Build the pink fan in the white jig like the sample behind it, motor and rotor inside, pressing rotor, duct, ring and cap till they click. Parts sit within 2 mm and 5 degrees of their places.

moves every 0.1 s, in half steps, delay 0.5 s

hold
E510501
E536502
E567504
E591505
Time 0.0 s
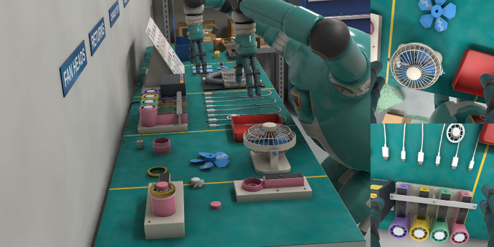C520 R506618719500600500519500402126t500425646i512574647m488574647e539573784 L540611618500600500480500598126t500575645i512426647m488426647e584568559

E596505
E579504
E548502
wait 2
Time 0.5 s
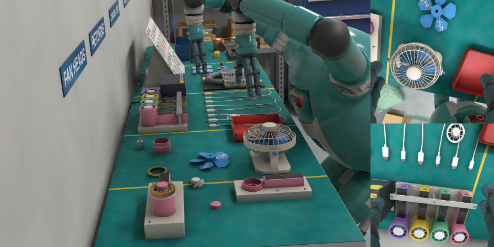C520 R506618719500600500519500402126t500425646i512574647m488574647e539573784 L540611618500600500480500598126t500575645i512426647m488426647e584568559

hold
hold
hold
hold
R500498500 L500498500
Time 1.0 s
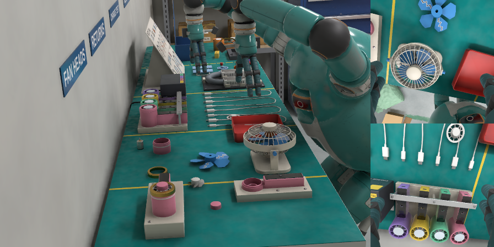C520 R506618719500600500519500402126t500425646i512574647m488574647e539573784 L540611618500600500480500598126t500575645i512426647m488426647e584568559

R500486500e489510501 L500486500e487510497
R501468498e482512500 L502470501499500502500e475512495
R500456500499500502500e483504499 L501458498e474504497
R502448501e484494495 L501446498e476494501
R502450501e489484494 L502448501500500500500e483484505
R500458500502500501500e492480494 L502458501e489480504
R500460500e494480492 L500460500e492480504
R500464500e497480495 L500466500e495478503
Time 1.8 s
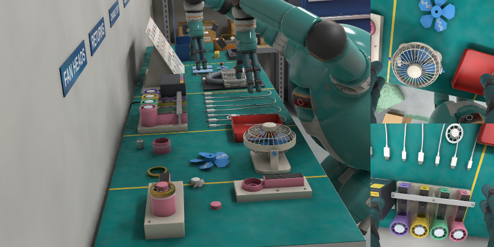C520 R506613719500600500519500402126t500425646i512574647m488574647e536574784 L540606618499600500480500598126t500575645i512426647m488426647e580569558

R500466500e497482495 L500468500e495482503
R498470499e495488493 L497470500e493486505
R497488500500500497500e494500492 L496486499e492496504
R497502500e494514495 L496500499500500497500e490508502
R498506499 L498504499e494510501
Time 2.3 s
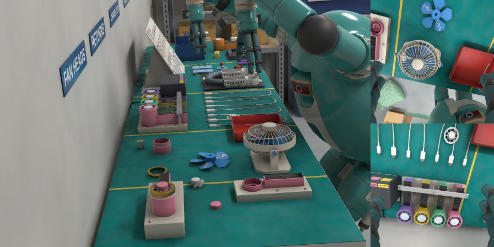C520 R506600719498600500519501402126t500425646i512574647m488574647e534569782 L540593618499600500480500598126t500575645i512426647m488426647e576564560

hold
hold
R502494501500500500500
hold
B501504502
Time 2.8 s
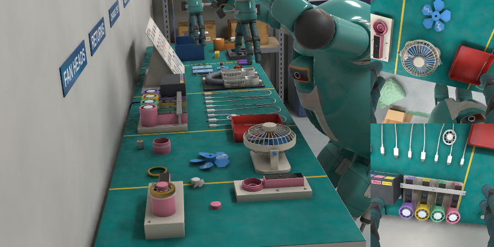C520 R506596719500600500519500402126t500425646i512574647m488574647e532569781 L540588618500600500479500598126t500575645i512426647m488426647e574563561

B502509504
B503514505
B504518507
R500500497 B505522509
B506526511
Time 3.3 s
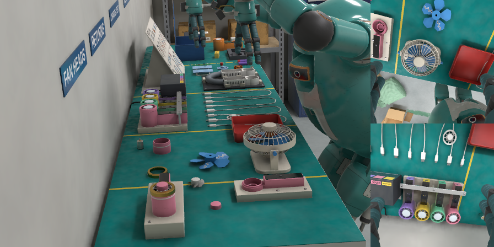C520 R506596719500600500519500402126t500425646i512574647m488574647e532569780 L540589617500600500479500598126t500575645i512426647m488426647e575564560

B506529512
L500500497 B507532513
B507534514
B508536515
B508536515
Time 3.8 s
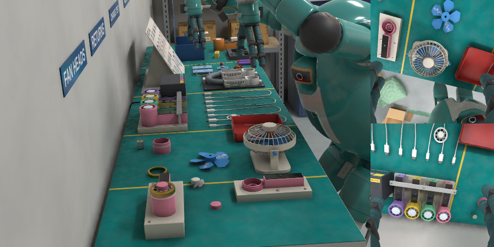C520 R505596706500600500522500402126t500425646i512574647m488574647e529569766 L542589606500600500477500597126t500575645i512426647m488426647e578564547

B508536515
B507536515
B507534515
B507532513
B507530512
